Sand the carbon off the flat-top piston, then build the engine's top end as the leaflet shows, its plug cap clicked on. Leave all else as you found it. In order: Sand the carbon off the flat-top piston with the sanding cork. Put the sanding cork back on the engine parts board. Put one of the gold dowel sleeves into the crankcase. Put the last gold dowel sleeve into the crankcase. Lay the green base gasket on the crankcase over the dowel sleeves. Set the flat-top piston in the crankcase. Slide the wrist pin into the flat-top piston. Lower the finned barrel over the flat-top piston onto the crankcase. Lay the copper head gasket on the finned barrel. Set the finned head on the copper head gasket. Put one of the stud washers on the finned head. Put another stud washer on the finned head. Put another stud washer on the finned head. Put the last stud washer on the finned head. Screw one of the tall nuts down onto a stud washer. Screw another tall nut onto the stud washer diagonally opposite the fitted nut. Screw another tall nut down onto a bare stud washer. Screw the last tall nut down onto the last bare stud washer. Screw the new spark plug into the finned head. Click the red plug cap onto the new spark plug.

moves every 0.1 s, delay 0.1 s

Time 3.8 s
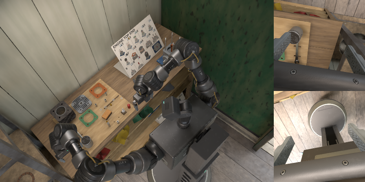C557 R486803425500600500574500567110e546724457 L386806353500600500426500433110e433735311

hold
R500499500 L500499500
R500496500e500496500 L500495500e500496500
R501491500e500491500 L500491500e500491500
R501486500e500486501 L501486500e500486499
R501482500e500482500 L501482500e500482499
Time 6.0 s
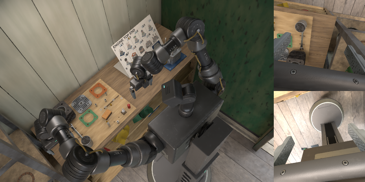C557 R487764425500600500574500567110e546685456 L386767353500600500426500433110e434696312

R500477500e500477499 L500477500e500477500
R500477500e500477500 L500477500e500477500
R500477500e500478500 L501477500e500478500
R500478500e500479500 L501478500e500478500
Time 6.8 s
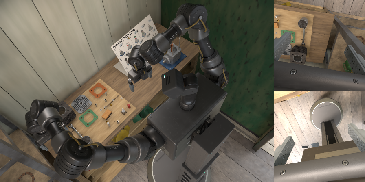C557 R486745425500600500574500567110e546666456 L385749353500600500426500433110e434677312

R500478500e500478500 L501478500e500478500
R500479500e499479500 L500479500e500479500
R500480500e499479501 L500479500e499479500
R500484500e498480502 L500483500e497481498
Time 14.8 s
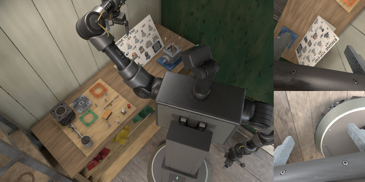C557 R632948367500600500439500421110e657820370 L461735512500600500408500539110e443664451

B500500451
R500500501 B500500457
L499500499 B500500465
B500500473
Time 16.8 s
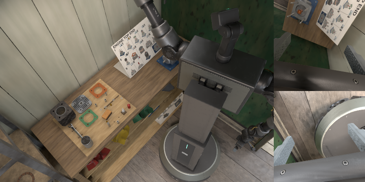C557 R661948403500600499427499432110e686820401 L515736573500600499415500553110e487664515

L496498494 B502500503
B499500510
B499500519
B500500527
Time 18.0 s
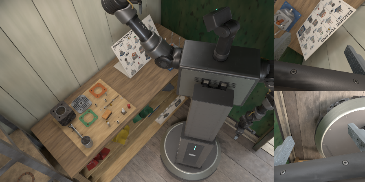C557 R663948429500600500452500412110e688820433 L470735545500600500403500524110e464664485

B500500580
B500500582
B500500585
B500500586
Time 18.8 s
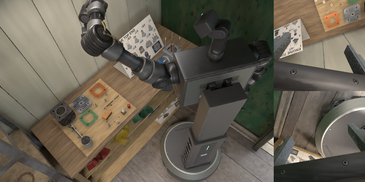C557 R650948469500600500498500400110e670820483 L425735480500600500403500476110e448664425

B500500579
B500500574
B500500569
B500500565
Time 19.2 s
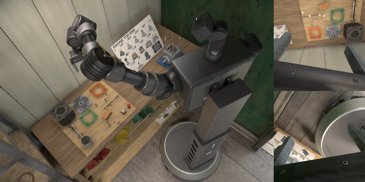C557 R636948485500600500523500403110e650820506 L416735440500600500412500452110e453664388

B500500560
B500500552
L501500501 B500500545
R501500500 B500500538
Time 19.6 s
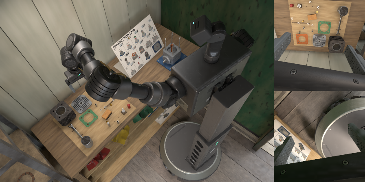C557 R625948493500600500539500408110e636820517 L415735414500600500421500439110e460664369

B500500530
L500500501 B500500523
B500500515
L500500502 B500500506
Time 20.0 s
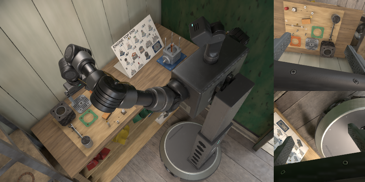C557 R620948497500600500545500411110e629820521 L416735403500600500425500433110e464664360

hold
hold
hold
hold
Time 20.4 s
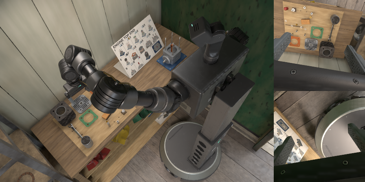C557 R620948497500600500545500411110e629820521 L416735403500600500426500433110e464664361

hold
hold
L500500499
L500501497
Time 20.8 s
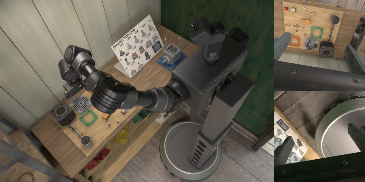C557 R620948497500600500545500411110e629820521 L416735403500600500426500433110e464664361

L499502492501500500500
L498503486502500500500
L497505481503500500500
L497508478503500501500
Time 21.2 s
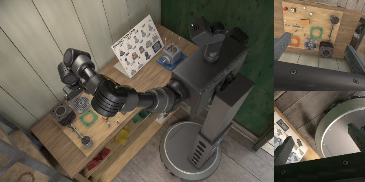C557 R620948497500600500545500411110e629820521 L416736398500600502426502433110e464666355

L497511475503500500500
L498514473503501500500e504513473
L498517472504502500500
L500522473505502500500
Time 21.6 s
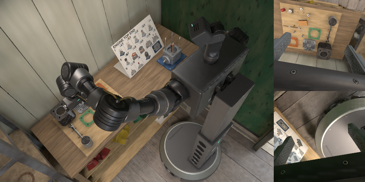C557 R620948497500600500545500411110e629820521 L415741389500600507425504434110e465671347

L501526473505503499500
L502531475506504498500
L503536480506506498500
L505540487506507498500
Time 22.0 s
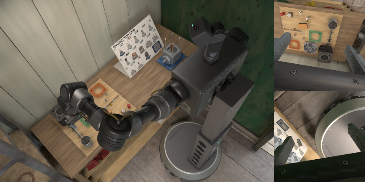C557 R620948497500600500545500411110e629820521 L416755377502599517421512440110e466685330

L507544494507508497500e493544475
L507546502508509496500e488550479
L508550511509510496500e484553486
L508550519508510495500e482552493
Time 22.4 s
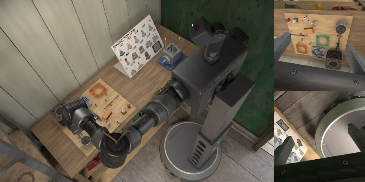C557 R620948497500600500545500411110e629820521 L419774378509596527415522452110e462705322

L510550528508511495500e478552502
L511547538508513495500e474551510
L512543545507514495500e471547518
L512538550506515496500e469541528
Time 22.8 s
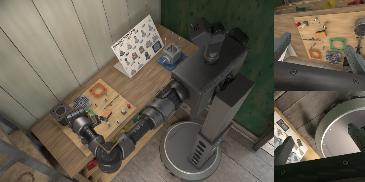C557 R620948497500600500545500411110e629820521 L423791390520592535410531469110e455721322

L513532552505517497500e469534533
L513526553504518499500e470528537
L513520551502518501500e471522541
Re499499499 L512514550501519504500e473510545
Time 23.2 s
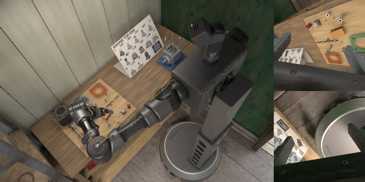C557 R620948497500600500545500411110e629819520 L428805414532589534407535497110e439738340

L509509546500519506500e475500546
L506504542499519507500e478493547
L504501537498518508500e482487545
L501497531497517510500e486483543
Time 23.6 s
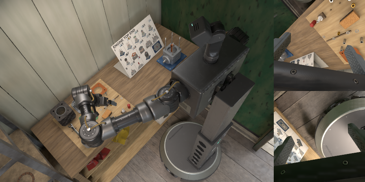C557 R620948497500600500545500411110e629820521 L430807431532592523406527522110e429736359

L498494526496515511500e489478539
L495492522496514511500e493474539
L492490518496513511500e496473535
L490488514496511511500e499473531
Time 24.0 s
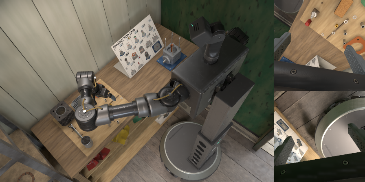C557 R620948497500600500545500411110e629820521 L428805440522597513409516538110e426729371

L489488511496509511500e501473525
L489488508496508510500e502475522
L489488506496507509500e503477520
L490489504496506508500e503481516
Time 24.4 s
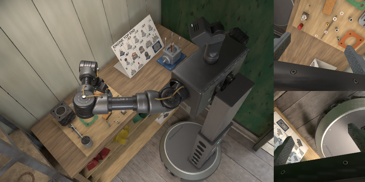C557 R620948497500600500545500411110e629820521 L423799444508600504413505550110e425716383

L491490503497504507500e503485511
L493492502498503505500e503487509
L495495501499502503500
hold
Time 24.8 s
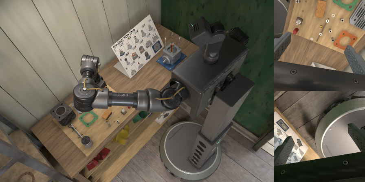C557 R620948497500600500545500411110e629820521 L420796445501600500416501554110e426711387

L499499499500500501500
hold
L500500500
hold
L500501500500500500460
L500509499500500500460
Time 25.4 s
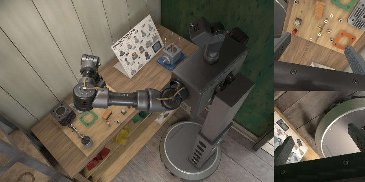C557 R620948497500600500545500411110e629820521 L419796445500600500416500554110e426710387

L500521497500500500460
L499537495500500500460
L497550494500500500467
L496558492
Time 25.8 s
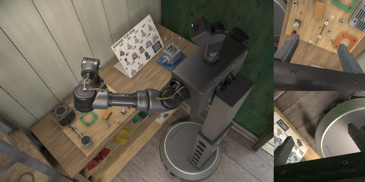C557 R620948497500600500545500411110e629820521 L419807444500600500416500554064e425718387

L496562491
L497562489
L497562488
L497555490
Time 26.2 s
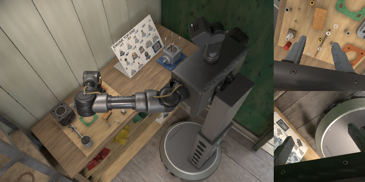C557 R620948497500600500545500411110e629820521 L418832440500600500416500554053e423733388

L497549492500501500500
L499537496e501526503
L500525498e501522501
L500513499e501514498
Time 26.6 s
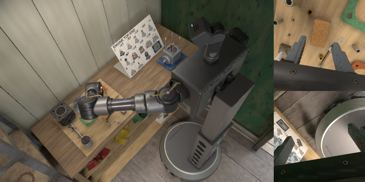C557 R620948497500600500545500411110e629820521 L417850437500600499416501555053e423744390

hold
hold
hold
hold
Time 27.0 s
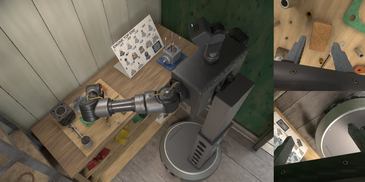C557 R620948497500600500545500411110e629820521 L417853437500600500416500555053e423745389

L500507501
L500514502
L500520501
L499521501
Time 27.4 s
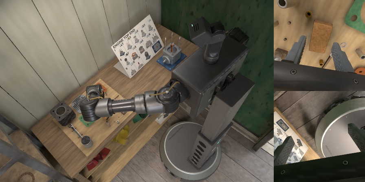C557 R620948497500600500545500411110e629820521 L417856437500600500416500555053e424748391

L500518500
L501512500
L500505500
hold
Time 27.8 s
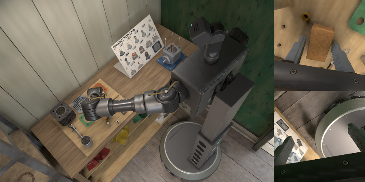C557 R620948497500600500545500411110e629820521 L417863437500600500416500555053e424752393

L500500500
hold
hold
L500500500500500500477
hold
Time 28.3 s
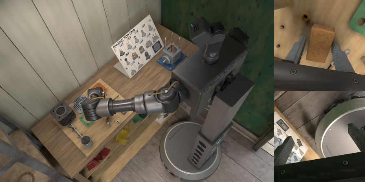C557 R620948497500600500545500411110e629820521 L417863437500600500416500555048e424752393

hold
hold
L500494500
L500483499
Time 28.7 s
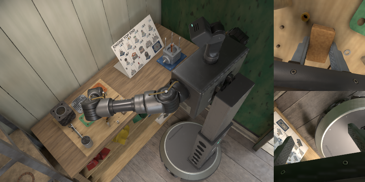C557 R620948497500600500545500411110e629820521 L417863437500600500416500555039e424752393

L495472491
L486465477
L477466463e499475462
L471472452
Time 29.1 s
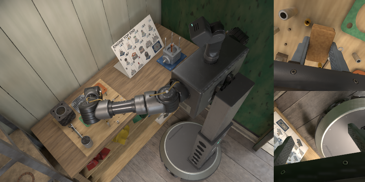C557 R620948497500600500545500411110e629820521 L412850429500600500416500555039e424743382

L468479447
L467482446
L467481447
L468480446
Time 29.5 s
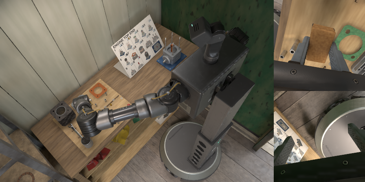C557 R620948497500600500545500411110e629820521 L399841407500600500416500555039e427738364

L470485450
L472493455
L479504466
L488513482
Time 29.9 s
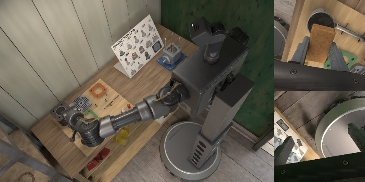C557 R620948497500600500545500411110e629820521 L390838390501600500416500555039e430737356

L495514493
hold
L501501500
hold
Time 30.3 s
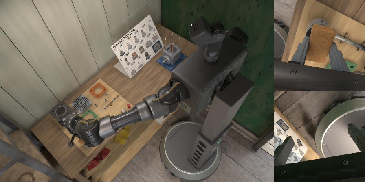C557 R620948497500600500545500411110e629820521 L388842386500600500416500555039e430739356

hold
L504503498
L508505496
L508507496
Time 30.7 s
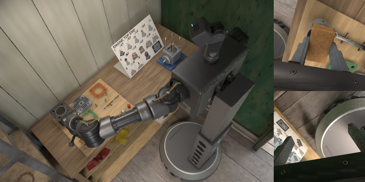C557 R620948497500600500545500411110e629820521 L390843386500600500416500555039e431739355

L505508497
L502508499
L499508498
L491505488
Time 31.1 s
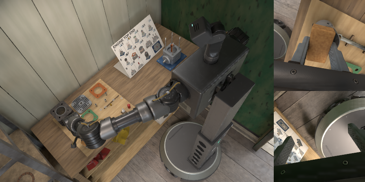C557 R620948497500600500545500411110e629820521 L391846385500600500416500555039e431740354

L486505480
L495505492
L509505512
L520505527
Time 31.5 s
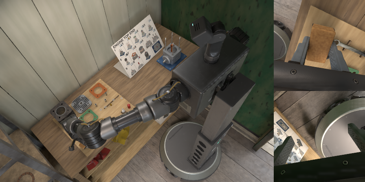C557 R620948497500600500545500411110e628820520 L390846383500600500416500555039e431741354

L520505530
L506505510
L489505486
L479505470
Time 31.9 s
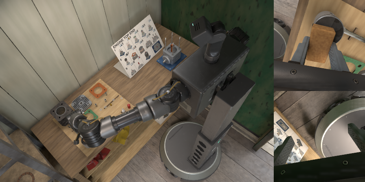C557 R620948497500600500545500411110e629820521 L392846388500600500416500555039e431741355

L479505469
L494505489
L509505512
L520505528
